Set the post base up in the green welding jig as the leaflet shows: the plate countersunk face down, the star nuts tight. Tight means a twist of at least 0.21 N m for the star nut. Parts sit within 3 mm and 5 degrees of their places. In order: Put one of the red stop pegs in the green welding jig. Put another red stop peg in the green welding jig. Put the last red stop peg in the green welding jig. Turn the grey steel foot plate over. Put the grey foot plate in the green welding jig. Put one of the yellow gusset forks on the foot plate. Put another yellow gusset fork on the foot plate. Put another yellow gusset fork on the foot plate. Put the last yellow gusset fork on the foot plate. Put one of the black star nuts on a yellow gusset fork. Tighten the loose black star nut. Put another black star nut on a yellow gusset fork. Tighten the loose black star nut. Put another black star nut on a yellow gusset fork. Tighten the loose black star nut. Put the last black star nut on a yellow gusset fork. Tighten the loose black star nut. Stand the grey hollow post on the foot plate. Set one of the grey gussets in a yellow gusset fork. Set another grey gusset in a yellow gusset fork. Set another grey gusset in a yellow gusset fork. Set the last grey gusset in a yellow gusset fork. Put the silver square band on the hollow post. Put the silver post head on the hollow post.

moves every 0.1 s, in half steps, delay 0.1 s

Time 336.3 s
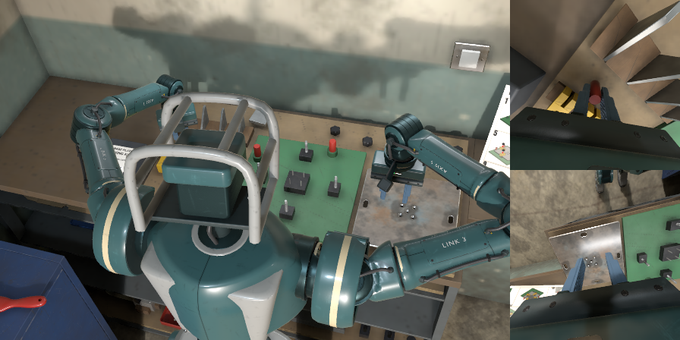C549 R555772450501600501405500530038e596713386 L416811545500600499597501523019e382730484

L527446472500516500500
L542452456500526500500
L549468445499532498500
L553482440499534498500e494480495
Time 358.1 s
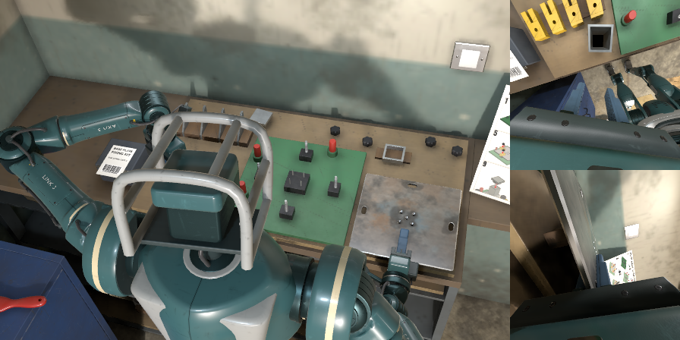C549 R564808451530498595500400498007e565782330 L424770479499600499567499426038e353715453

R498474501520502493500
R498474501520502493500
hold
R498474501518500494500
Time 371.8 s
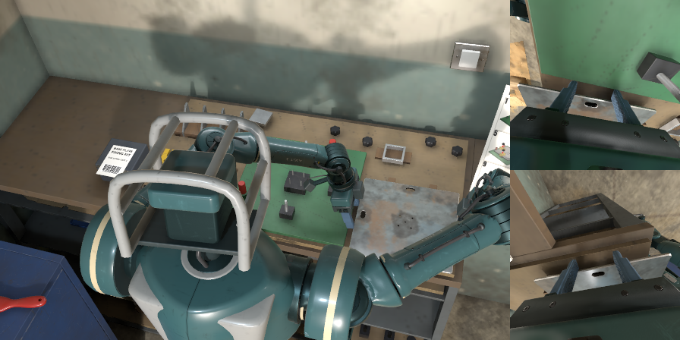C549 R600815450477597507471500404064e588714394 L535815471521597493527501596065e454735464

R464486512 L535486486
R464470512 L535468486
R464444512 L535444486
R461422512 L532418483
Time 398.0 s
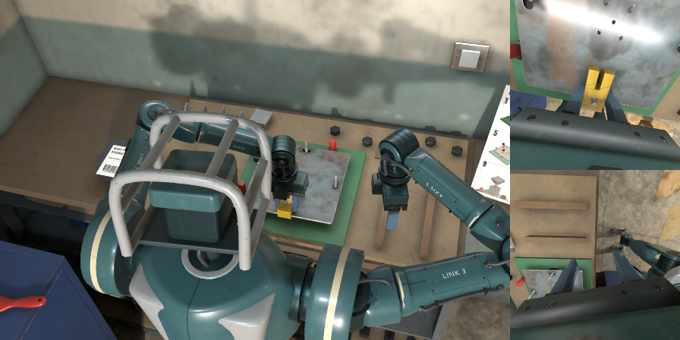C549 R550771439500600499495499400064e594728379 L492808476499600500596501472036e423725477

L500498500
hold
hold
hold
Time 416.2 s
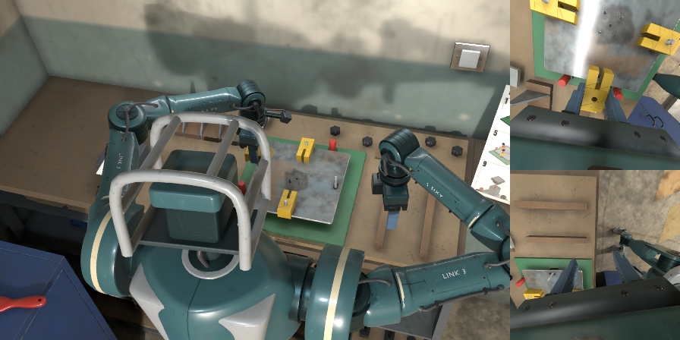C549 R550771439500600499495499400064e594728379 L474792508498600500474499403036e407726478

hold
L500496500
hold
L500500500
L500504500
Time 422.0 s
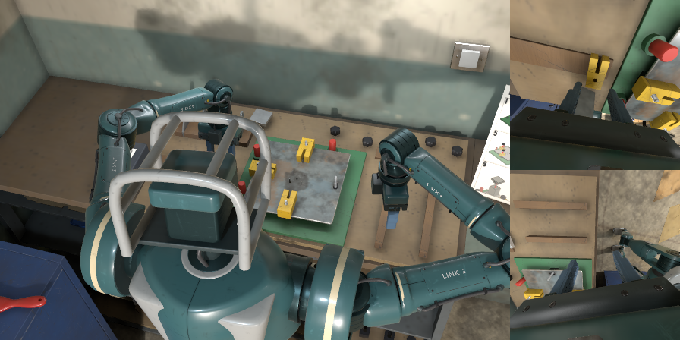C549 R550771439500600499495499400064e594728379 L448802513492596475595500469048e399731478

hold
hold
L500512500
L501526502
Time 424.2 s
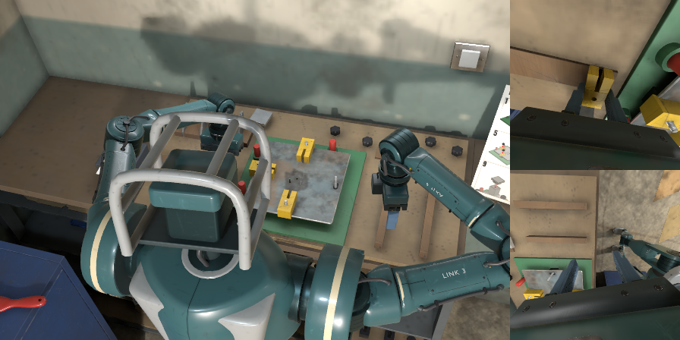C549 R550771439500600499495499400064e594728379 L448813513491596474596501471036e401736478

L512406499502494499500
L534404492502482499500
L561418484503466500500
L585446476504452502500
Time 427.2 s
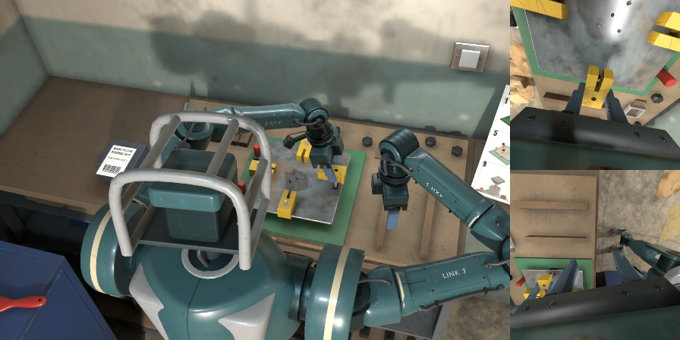C549 R550771439500600499495499400064e594728379 L525797492524597492529500596036e443727470

L497508500
L499508498
L500508500
L500508500
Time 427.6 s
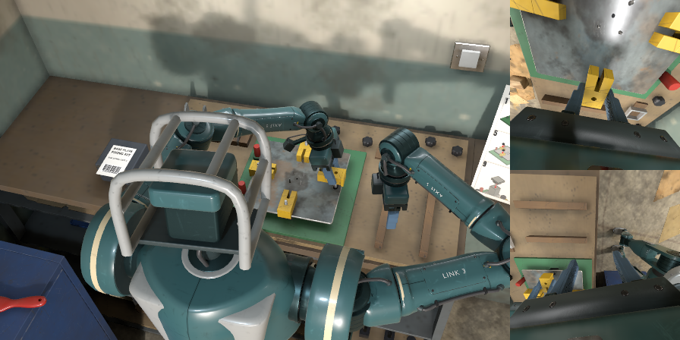C549 R550771439500600499495499400064e594728379 L525799492524597492529500596036e443729470

L498508501
L498508501
L500508500
L500508497
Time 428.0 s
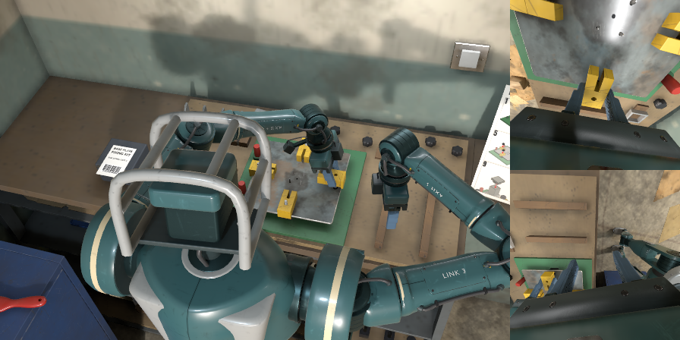C549 R550771439500600499495499400064e594728379 L525802493524597492529500596036e444730470

L499508498
L500508500
L500508500
L500508500
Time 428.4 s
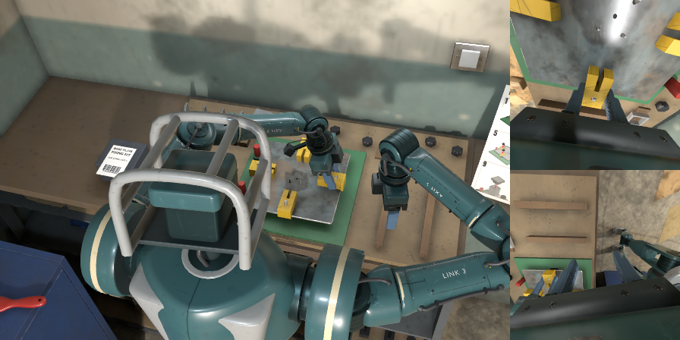C549 R550771439500600499495499400064e594728379 L525804493524597492529500596036e444732470

L500508500
L500508500
L499508498
L499510498
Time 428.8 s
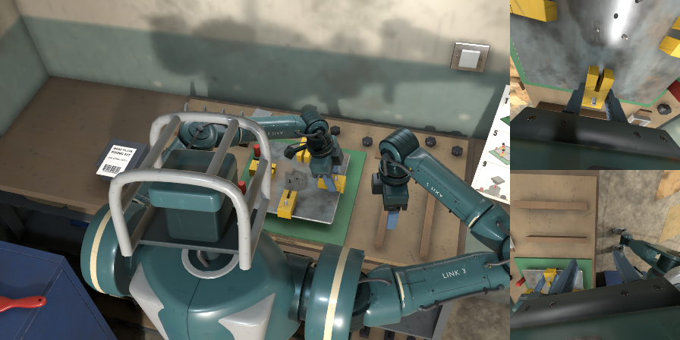C549 R550771439500600499495499400064e594728379 L525807493525597492529500596036e445733470

L499514498
L500498500
hold
hold
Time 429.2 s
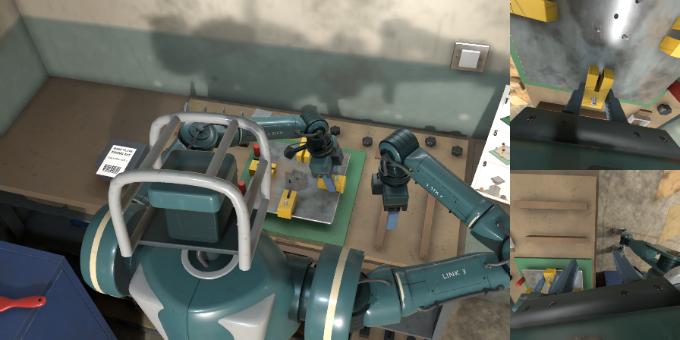C549 R550771439500600499495499400064e594728379 L525807493524597492529500596036e445733470

hold
hold
hold
L499500498500500500514
L499500498500500500512
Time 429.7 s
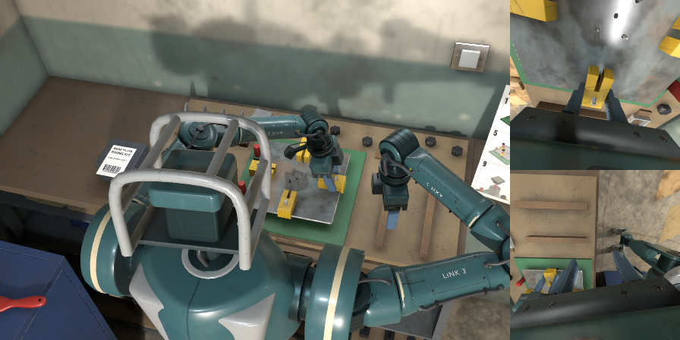C549 R550771439500600499495499400064e594728379 L525807493525597492529500596036e445733470

hold
hold
hold
L498486501
L497464500
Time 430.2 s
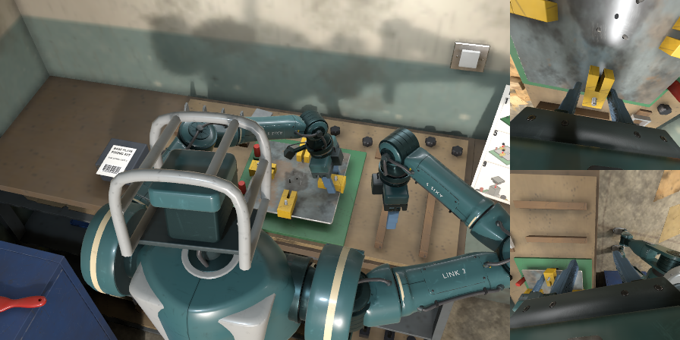C549 R550771439500600500495500400064e594728379 L525807493525597492529500596048e445733470

L478446497
L450438493502504503500
L423444491502506506500
L406458488502508506500
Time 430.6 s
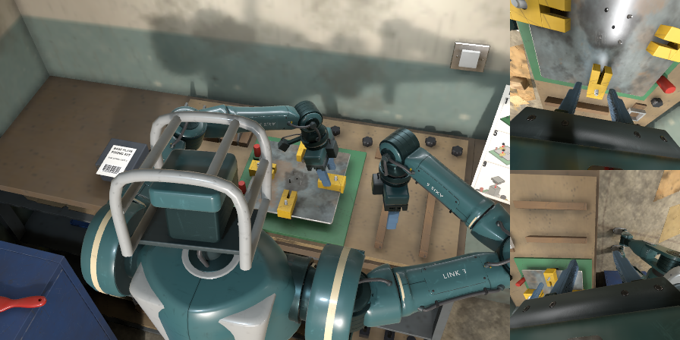C549 R550771439500600499495499400064e594728379 L520797492524597493530500595048e438725473

L396470486502508506500
L394474485503508508500
L394474485502508509500
L394474485502508509500
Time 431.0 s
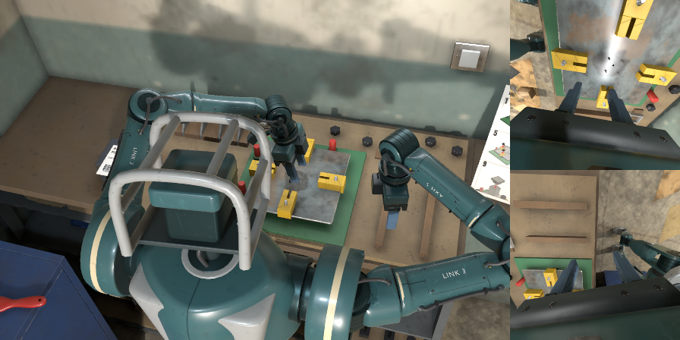C549 R550771439500600499495499400064e594728379 L499789489519598494535499594048e418714476

L394474485503508508500
L394476485503508508500
L392476487503510510500
L394474485503510510500
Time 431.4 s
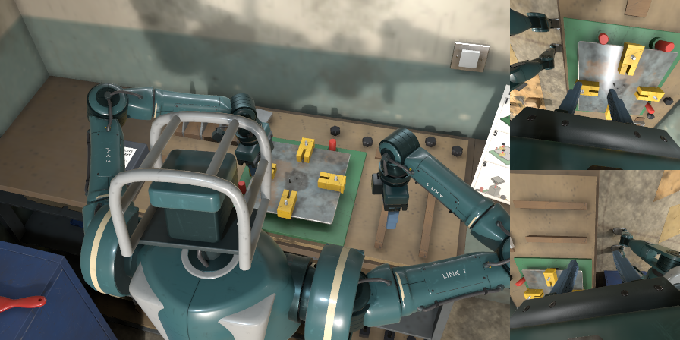C549 R550771439500600499495499400064e594728379 L476783486514599496540498591048e398708474

L394474485502508509500
L392476487502508509500e411488462
L393476488502508509500e413490455
L395474487502508509500
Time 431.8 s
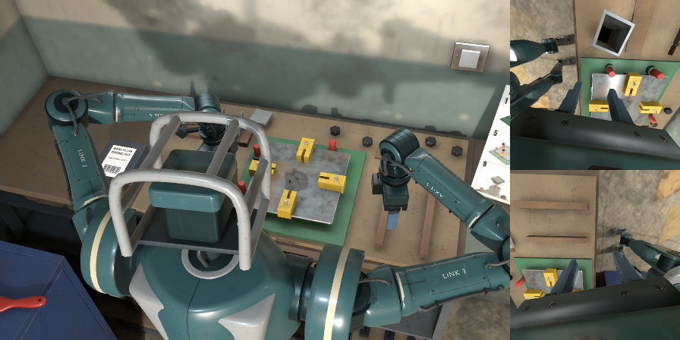C549 R550771439500600500495500400064e594728379 L453778483508600497546499589048e378704467

L396474486502508509500
L400476488502508509500
L417482490502506509500
L441488492500504507500
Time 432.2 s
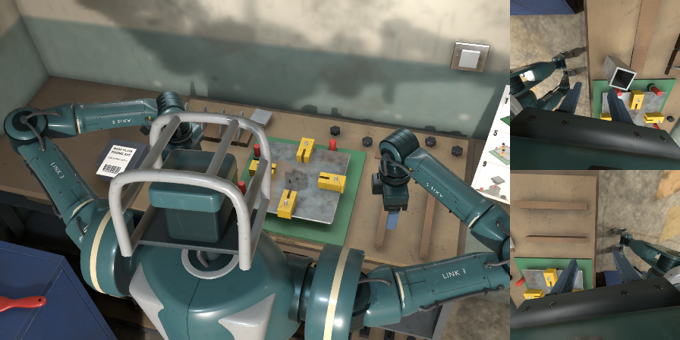C549 R550771439500600500495499400064e594728379 L431772480503600499552500586048e360706456

L466492495
hold
hold
hold
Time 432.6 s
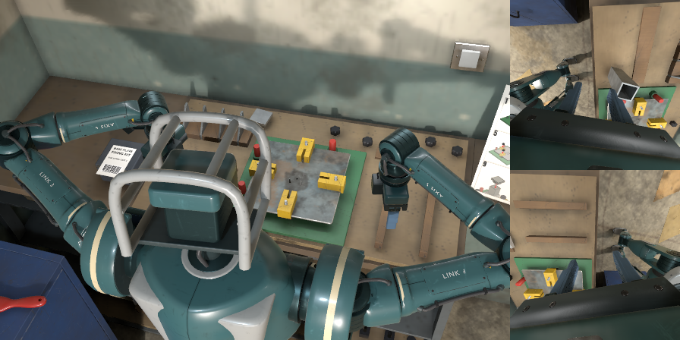C549 R550771439500600500495500400064e594728379 L423770478500600499553501585048e354709451

B500500502
B501498511
B503495525
B505492540
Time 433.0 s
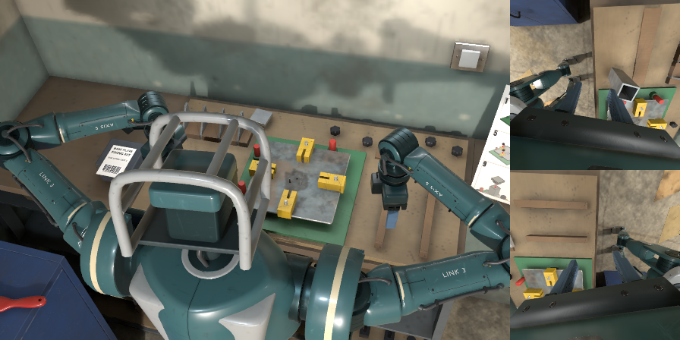C549 R550771439500600500496500400064e594728381 L423770478500600499553501585048e353709450

B506489552
B507487562
B507486569
L500500500500502500500 B508486572
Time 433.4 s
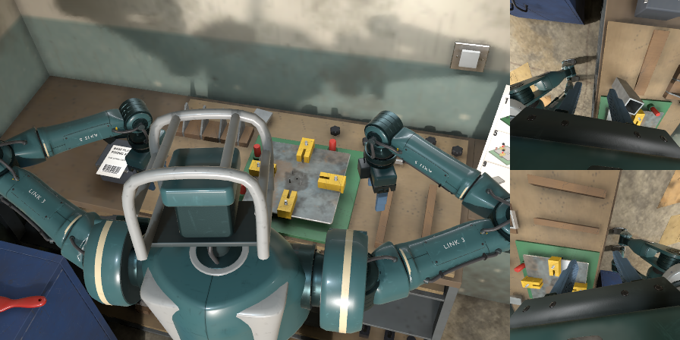C549 R543771454500600499511499401064e596728402 L412770473500600499539501592048e348709435

B508486573
B508486571
B508487566
L500500500 B507488557
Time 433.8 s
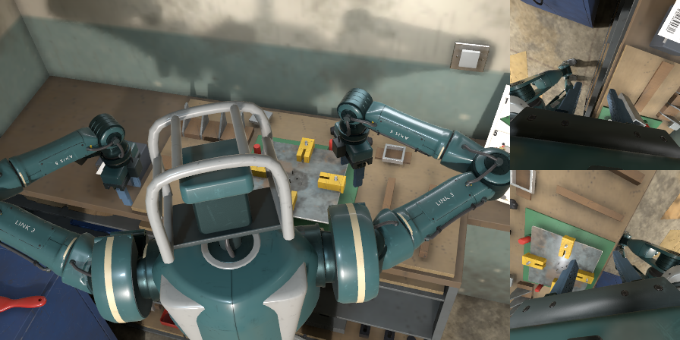C549 R531771472500600499532499405064e594728432 L398770462500600499519501598048e344709411

B505491545
B503494531
B502497517
hold
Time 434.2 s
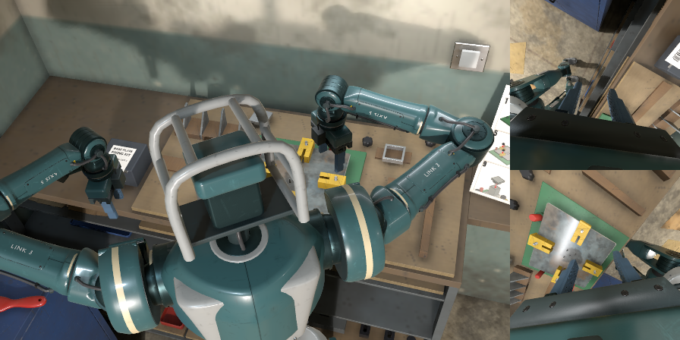C549 R521771482500600499545499411064e588728452 L391770454501600499505501600048e344709395

hold
hold
hold
hold
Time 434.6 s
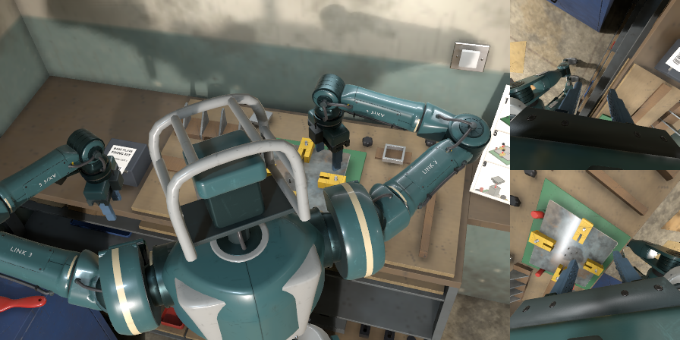C549 R520771482500600499546499411064e588728453 L390770453501600499504501600048e344709395

hold
R507508512500506500480
R517518525500514500500
R527530542500524500500
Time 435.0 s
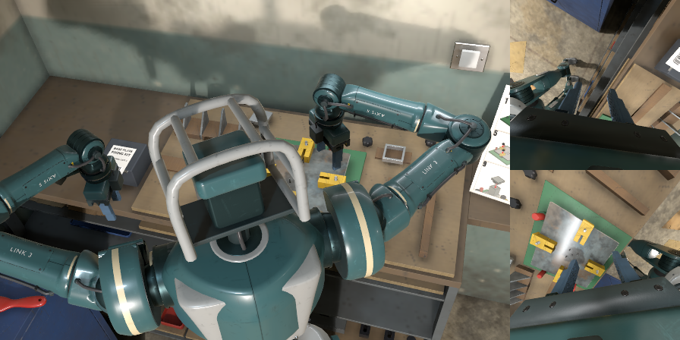C549 R520771483500600500545500410062e588728453 L390770453501600499504501600048e344709395

R534538555500530500500
R537544562500534500500
R540546565500536500500
R540546565502536499500
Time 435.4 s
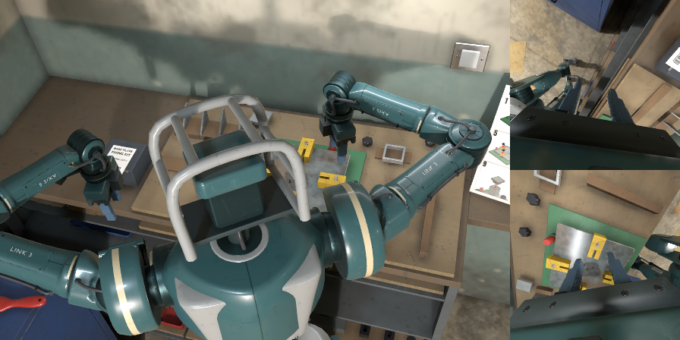C549 R527779494500600499525499403044e589731452 L390770453501600499504501600048e344709395

R540544565502536499500
R540544565502536499500
R540546565500536500500
R541548567500536500500
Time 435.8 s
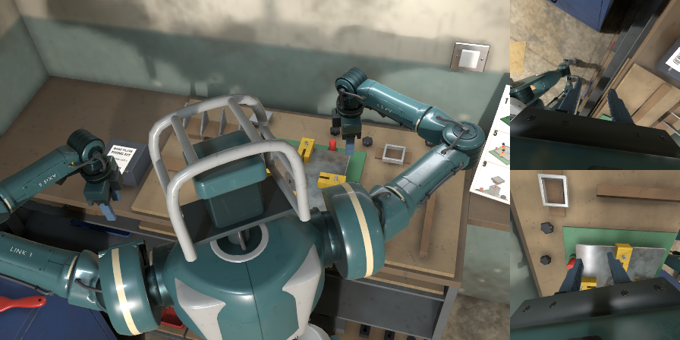C549 R537790510500600499495499400044e587734454 L390770453501600499504501600048e344709395

R541546567503536500500
R540544565503536500500
R538544567502536499500
R537544565502534499500
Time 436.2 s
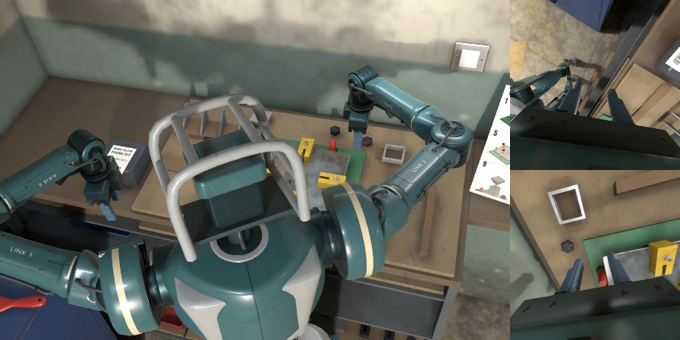C549 R546800524500600499468499405044e583737458 L390770453501600499504501600048e344709395

R535540559502532499500
R528532547500526500500
R518522534500518500500
R507510520503510500500
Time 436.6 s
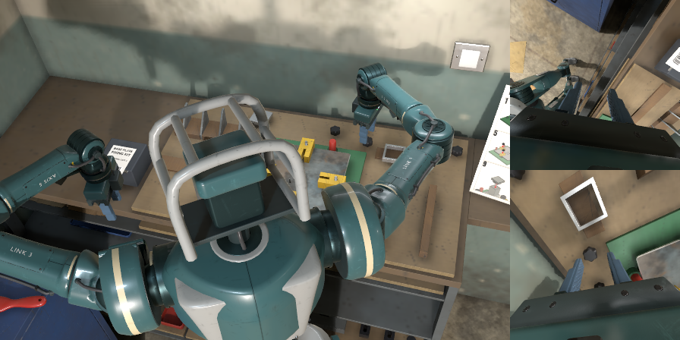C549 R553809535500600498448499414044e575741465 L390770453500600499504501600048e344709395

hold
hold
hold
R500518500
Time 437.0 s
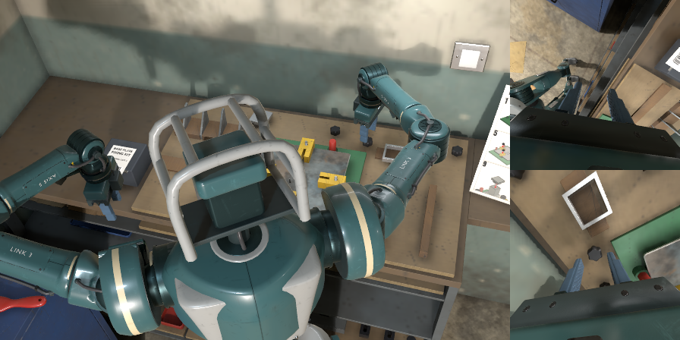C549 R553809537500600500446500416044e573742466 L390770453501600499504501600048e344709395

R500536500
R500542500
R500534500
R500518500
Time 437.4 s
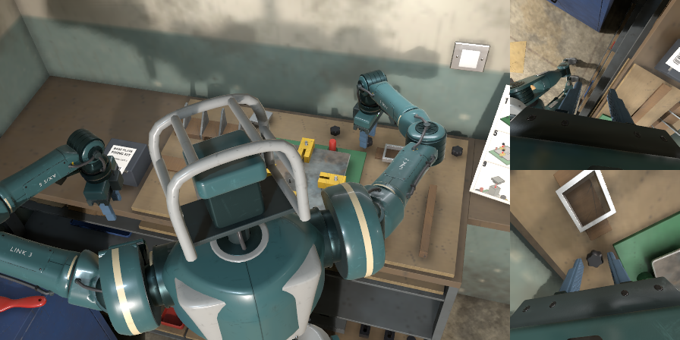C549 R553816537500600499446500416044e572744466 L390770453501600499504501600048e344709395

hold
R500500500
hold
R500500500500500500460
R500500500500500500460
R500500500500500500461
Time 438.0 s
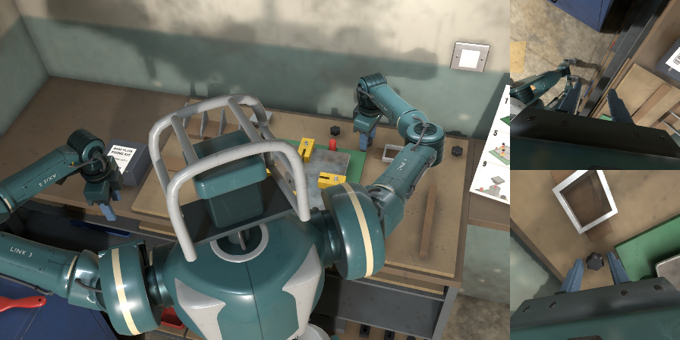C549 R553818537500600500446500416039e572745466 L390770453501600499504501600048e344709395

hold
hold
hold
R500496500
R500480500500498500500
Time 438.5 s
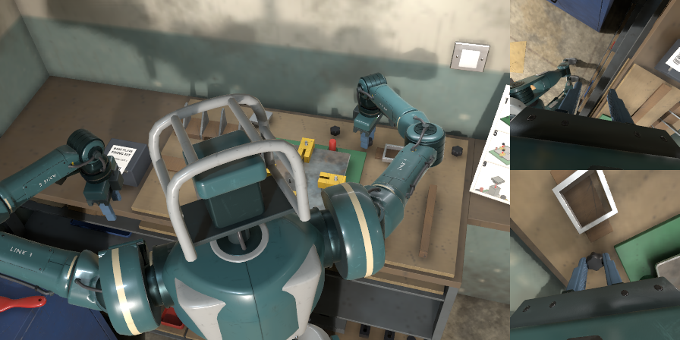C549 R553818537500600500446500416029e572745466 L390770453501600499504501600048e344709395

R497460500500492500500e507478500
R490448497500470500500e509470498
R484448495500446500500
R481462494500430500500
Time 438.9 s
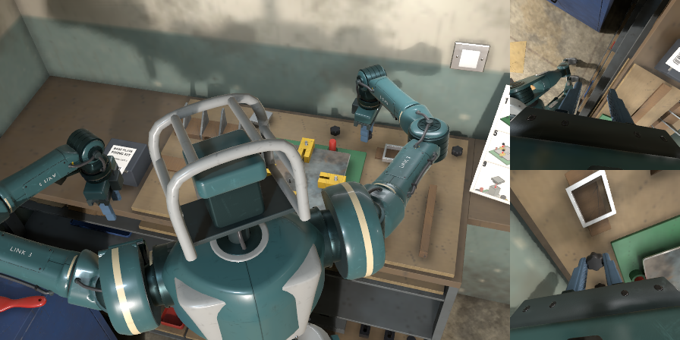C549 R552810537500600500455500411029e573741466 L390770453501600499504501600048e344709395

R479476496500424500500
R479486496500424500500
R478490494500424500500
R478492494500424500500
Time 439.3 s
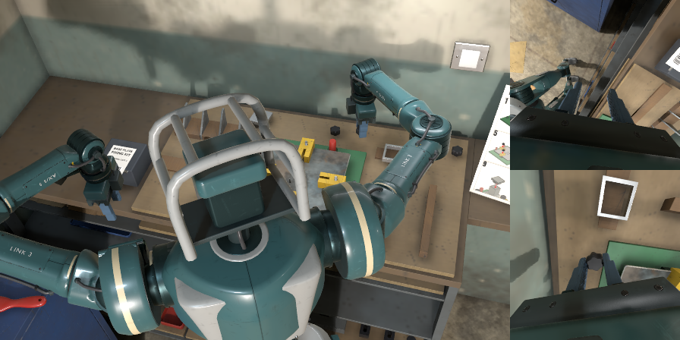C549 R547804535500600500515500401029e574739466 L390770453501600499504501600048e344709395

R476492495500424500500
R476492495500424500500
R478490494500422500500
R479490496500422500500
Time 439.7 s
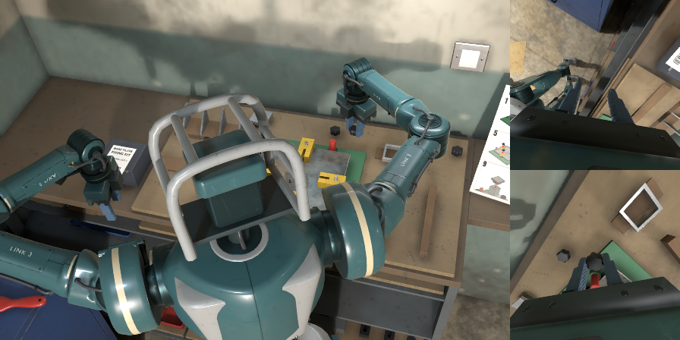C549 R542802534500600499566499425029e573738466 L390770453501600499504501600048e344709395

R479490496500424500500
R478492494500424500500
R478492494501424502500
R478492494501422502500
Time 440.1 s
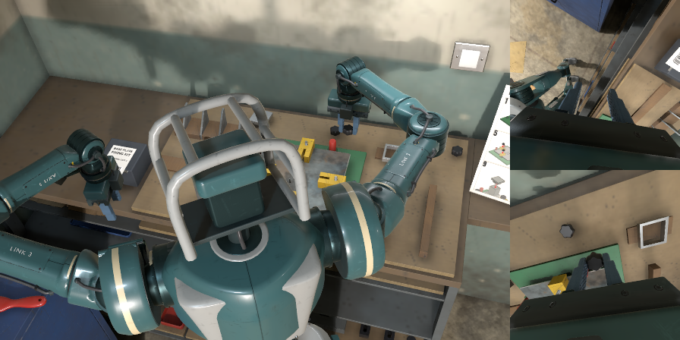C549 R538800533501600500596499473029e572738467 L390770453501600499504501600048e344709395

R479492496500422500500e495492504
R479492496500424500500e495490504
R478490494500424500500
R478490494500424500500
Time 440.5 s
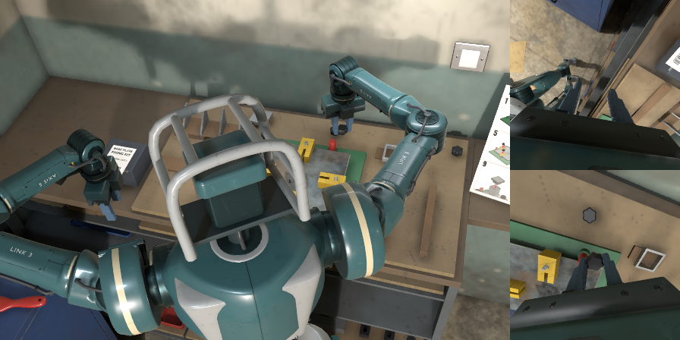C549 R533798532500600500596500529029e572736468 L390770453501600499504501600048e344709395

R476492495500422500500
R476492495500422500500
R478492494500424500500
R479490496500424500500
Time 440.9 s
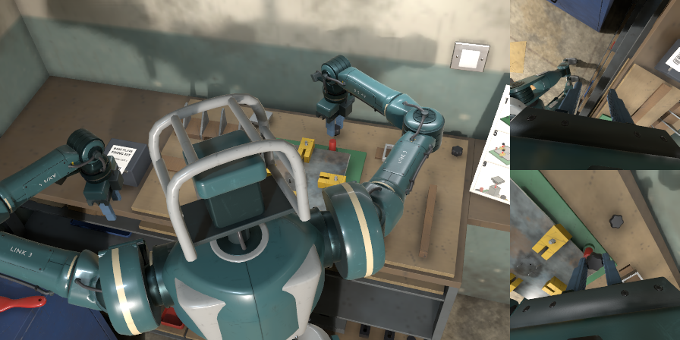C549 R528797531501600500564500577029e570736469 L390770453501600499504501600048e344709395

R478490494500422500500
R478492494500424500500
R479492496500424500500
R479490496500424500500
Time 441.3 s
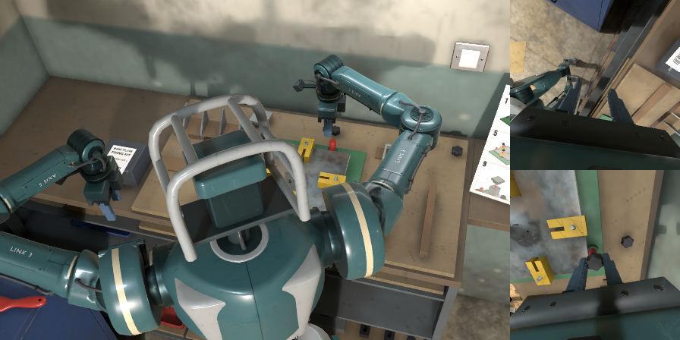C549 R524795530501600500512500599029e569735469 L390770453501600499504501600048e344709395

R478490494500422500500
R478492494500422500500e490488507
R478492494500424500500
R478492494500424500500
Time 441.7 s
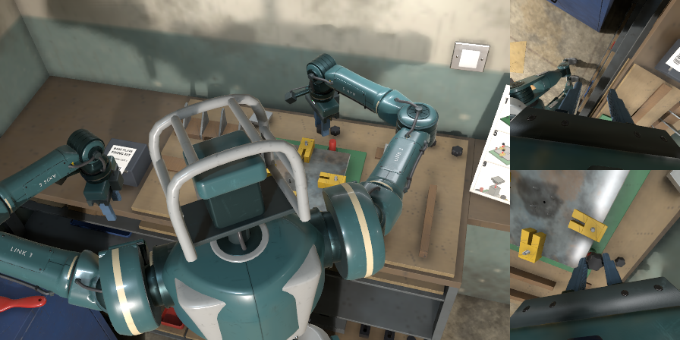C549 R519793529501600500455500590029e567734471 L390770453501600499504501600048e344709395

R478492494500422500500
R479492496500424500500
R479492496500424500500
R478492494500422500500
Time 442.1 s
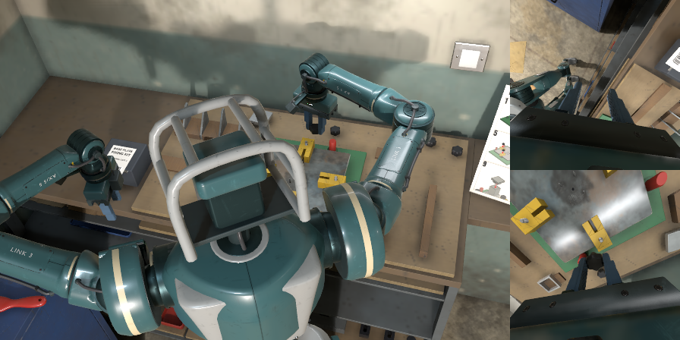C549 R515791528500600500418500557029e565733472 L390770453501600499504501600048e344709394

R478494494500424500500
R479500496500426500500
R479508496500432500500
R485520496500450500500
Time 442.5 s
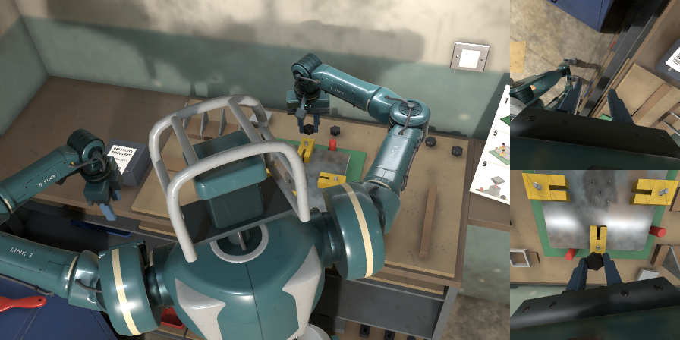C549 R510791526500600500400500497029e563733473 L390770453501600499504501600048e344709394

R493528498500472500500
R499522498500488500500
R500508500
hold
